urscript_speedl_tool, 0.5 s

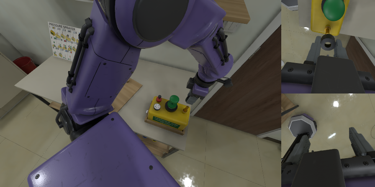R 652 283 -250, 0 100 0, 67 0 -74, 94. L 236 460 283, -1 100 0, 35 0 94, 33. Base. Head 48 56. Camera 748, 0 83 56, 100 0 0

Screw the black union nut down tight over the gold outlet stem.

speedl(in_tool([0.000, 0.000, 0.000, 0.00, 0.00, 0.00]), a=5) # right
rq_move(0) # right
speedl(in_tool([-0.011, -0.001, 0.023, 0.00, 0.00, -0.01]), a=5) # left
rq_move(180) # left
set_base([0.000, 0.000, 0.000])
set_head([0.00, 0.00])
